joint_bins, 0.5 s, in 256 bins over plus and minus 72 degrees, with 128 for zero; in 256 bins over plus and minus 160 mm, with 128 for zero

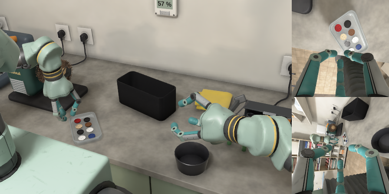R joints 63 68 -63 129 -89 31 -11, 455 -117 232, 38 87 -31, -32 -20 -93, 50, tips 0 -33 147, 28 17 146, -29 16 146. L joints 85 57 -85 101 -126 107 -37, 499 324 90, 4 -5 -100, 68 -73 6, 21, tips 0 20 146, 16 -9 146, -16 -9 146. Torso joints 391. Camera -161 -340 725, 74 39 -55, 44 -90 -6

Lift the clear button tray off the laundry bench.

114 127 134 126 145 122 94 91 128 128 128 128 128 128 128 128 128 125 128 128 127 127 124 130 45 128 128 128 128 128 128 128 128 128 128
